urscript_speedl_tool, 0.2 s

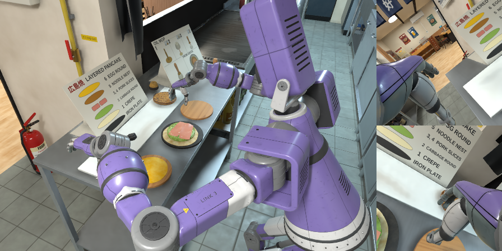R -37 729 1173, -1 100 1, -85 -2 52, 69, tips 15 5 125, 21 89 126, 4 89 125, -12 89 122. L -323 634 655, -28 94 19, 78 34 -53, 96, tips 15 12 123, 21 -106 124, 4 -106 125, -13 -107 122. Base. Camera 824, 1 60 80, 100 -2 0

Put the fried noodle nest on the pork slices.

speedl(in_tool([-0.105, 0.125, 0.024, -0.02, -0.02, 0.25]), a=5) # right
rq_move(48) # right
set_thumb([0.000, -0.016, 0.000]) # right
set_index([0.000, 0.018, 0.000]) # right
set_middle([0.000, 0.015, 0.000]) # right
set_ring([0.000, 0.015, -0.005]) # right
speedl(in_tool([0.000, 0.000, 0.000, 0.00, 0.00, 0.00]), a=5) # left
rq_move(0) # left
set_thumb([0.000, 0.000, 0.000]) # left
set_index([0.000, 0.000, 0.000]) # left
set_middle([0.000, 0.000, 0.000]) # left
set_ring([0.000, 0.000, 0.000]) # left
set_base([0.000, 0.000, 0.00])
